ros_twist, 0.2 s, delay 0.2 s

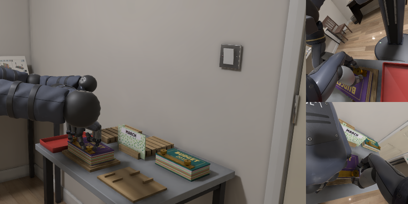R 471 -112 75, 0 0 -100, 96 -29 0, 12, tips 15 28 125, 15 67 125, 7 44 74, -10 41 66, -22 39 59. L 450 6 76, 0 1 -100, 65 76 0, 13, tips 15 -27 125, 15 -67 125, 6 -44 74, -10 -40 66, -21 -39 60. Base. Camera 104 -1150 482, 50 84 -21, 86 -51 4

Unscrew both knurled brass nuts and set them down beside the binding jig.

right_twist: {linear: {x: 0.002, y: 0.003, z: 0.002}, angular: {x: -0.01, y: 0.01, z: 1.71}}
right_gripper: {position: 0.000}
right_thumb: {thumb_x: 0.007, thumb_y: 0.048, thumb_z: -0.027}
right_index: {index_x: 0.009, index_y: -0.044, index_z: -0.028}
right_middle: {middle_x: 0.000, middle_y: 0.000, middle_z: -0.005}
right_ring: {ring_x: 0.000, ring_y: 0.000, ring_z: -0.005}
right_little: {little_x: 0.001, little_y: 0.005, little_z: -0.007}
left_twist: {linear: {x: 0.004, y: 0.001, z: -0.004}, angular: {x: 0.01, y: 0.00, z: 1.75}}
left_gripper: {position: 0.000}
left_thumb: {thumb_x: 0.013, thumb_y: -0.077, thumb_z: -0.050}
left_index: {index_x: 0.015, index_y: 0.075, index_z: -0.046}
left_middle: {middle_x: 0.000, middle_y: 0.000, middle_z: -0.005}
left_ring: {ring_x: 0.000, ring_y: 0.005, ring_z: -0.005}
left_little: {little_x: 0.005, little_y: 0.005, little_z: -0.005}
cmd_vel: {linear: {x: 0.000, y: 0.000}, angular: {z: 0.00}}
